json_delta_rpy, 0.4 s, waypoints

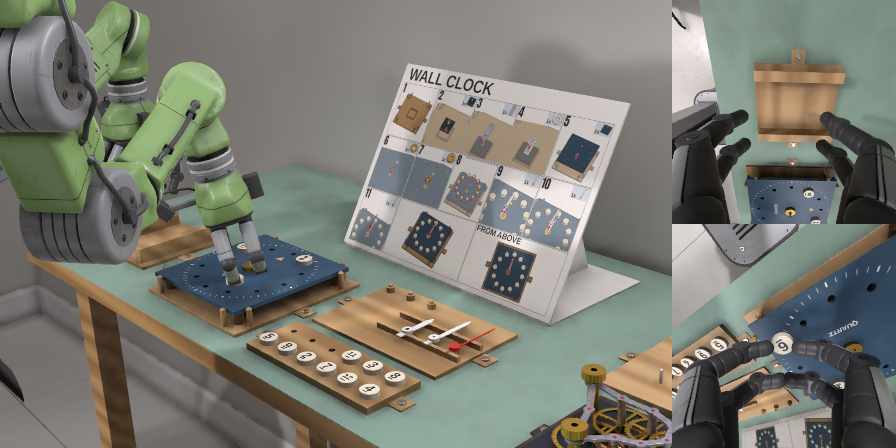R 393 -28 56, 17 -10 -98, 50 87 -1, 17, tips 19 -17 132, 18 16 132, -18 6 127, -18 -6 127. L 426 305 94, 0 0 -100, 100 0 0, 80, tips 18 48 147, 18 -48 147, -18 -48 146, -18 48 146. Base. Camera -297 -1075 588, 59 73 -35, 76 -64 -6

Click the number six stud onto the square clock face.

{"right": {"position": {"x": -5.9, "y": 63.7, "z": -4.5}, "rotation": {"roll": 0.5, "pitch": 0.2, "yaw": 0.1}, "grip": 0.02, "thumb": {"thumb_x": 0.0, "thumb_y": 4.5, "thumb_z": -2.5}, "index": {"index_x": 0.0, "index_y": -6.5, "index_z": -3.5}, "middle": {"middle_x": 0.0, "middle_y": 2.8, "middle_z": 1.3}, "ring": {"ring_x": 0.0, "ring_y": -2.8, "ring_z": 1.3}}, "left": {"position": {"x": 0.0, "y": 0.5, "z": -0.3}, "rotation": {"roll": -0.1, "pitch": 0.0, "yaw": 0.0}, "grip": 0.64, "thumb": {"thumb_x": 0.0, "thumb_y": 0.2, "thumb_z": 0.0}, "index": {"index_x": 0.0, "index_y": -0.3, "index_z": 0.0}, "middle": {"middle_x": 0.0, "middle_y": 0.3, "middle_z": 0.0}, "ring": {"ring_x": 0.0, "ring_y": 0.1, "ring_z": -0.1}}, "base": {"forward": 0.1, "left": -0.1, "turn_left": 0.0}}
